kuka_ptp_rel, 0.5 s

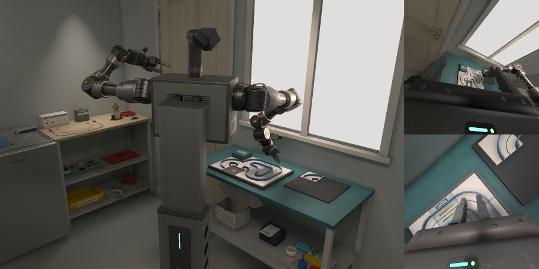R joints 82 24 -126 92 -72 -36 40, 541 -345 914, 32 -45 -84, -82 -58 0, 22. L joints 63 75 -16 120 -64 18 -54, 499 343 1432, 64 -68 -36, -55 -73 41, 110. Torso joints 894. Base. Camera -1348 -480 1690, 90 29 -32, 31 -95 0

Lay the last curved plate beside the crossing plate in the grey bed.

R: PTP_REL {A1 -1.86, A2 10.35, A3 2.29, A4 -12.19, A5 4.81, A6 4.80, A7 -8.41}
L: PTP_REL {A1 0.24, A2 -0.14, A3 -0.07, A4 0.10, A5 -0.17, A6 -0.10, A7 0.14}
